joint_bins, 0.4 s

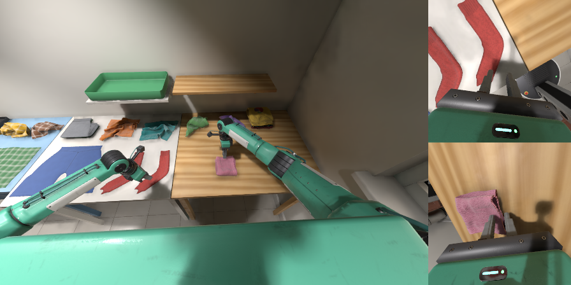R joints 49 7 -57 49 55 -96 -57, 620 -92 39, -34 1 -94, 94 0 -34, 22. L joints 17 61 -42 117 55 -70 3, 462 319 123, 18 -17 -97, -65 -76 1, 31. Torso joints 807. Base. Head -3 52. Camera 131 -2 792, 62 -3 -79, -5 -100 0

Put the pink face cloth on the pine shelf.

121 147 127 181 122 127 153 71 128 128 128 128 128 128 128 71 128 128 128 128 128 128
